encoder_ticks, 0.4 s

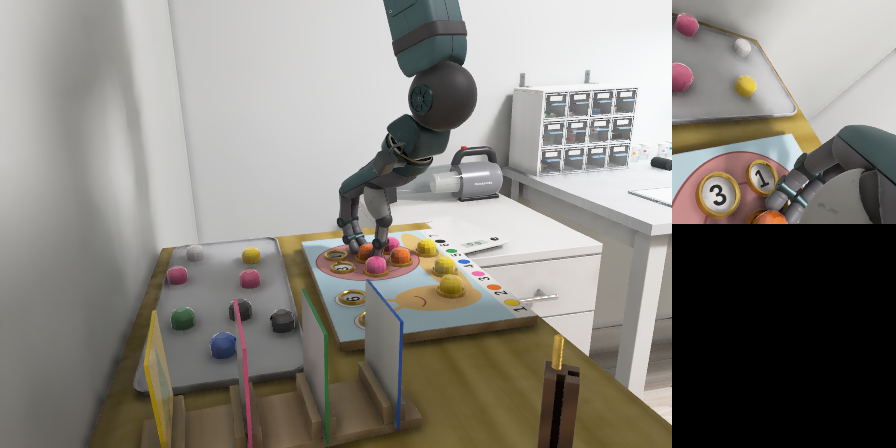R joints 46 86 112 -56 0, 336 -265 834, 1 -1 -100, 69 -72 1, 23, tips 16 25 124, 21 63 125, 4 63 125. Torso joints 919. Camera 323 413 1085, 7 -95 -30, -100 -7 -4
2573,3026,3325,1411,2049,23,16,25,124,21,63,125,4,63,125,919

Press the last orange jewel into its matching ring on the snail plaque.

2578,2984,3342,1435,2047,42,15,18,124,21,75,125,4,76,125,919
